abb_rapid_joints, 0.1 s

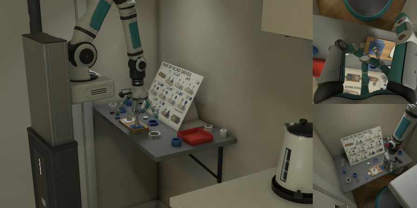R joints -2 24 145 -3 11 -36, 353 9 98, 0 -1 -100, 75 66 -1, 25, tips 0 -20 132, 97 -31 140, 12 17 132, -12 16 132, -98 -32 140. Torso joints 787. Base. Camera -678 -1673 792, 53 79 -31, 83 -56 -1
MoveAbsJ [-2.0,24.1,145.2,-2.9,10.8,-36.5], vmax, fine, tool0;
g_MoveTo 25.0;
Set_thumb [0.0,-20.5,132.2];
Set_index [97.4,-31.5,140.5];
Set_middle [12.0,16.7,132.4];
Set_ring [-12.2,16.4,132.1];
Set_little [-98.0,-31.6,140.0];
Set_torso [787.2];
Set_base [0.0,0.0,0.0];

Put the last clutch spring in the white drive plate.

MoveAbsJ [-11.9,24.1,142.8,-1.0,13.1,-29.9], vmax, fine, tool0;
g_MoveTo 10.2;
Set_thumb [0.0,-18.3,131.2];
Set_index [97.5,-31.4,140.4];
Set_middle [11.3,14.7,131.2];
Set_ring [-11.0,15.4,131.4];
Set_little [-97.7,-31.4,140.2];
Set_base [0.0,-0.2,0.0];
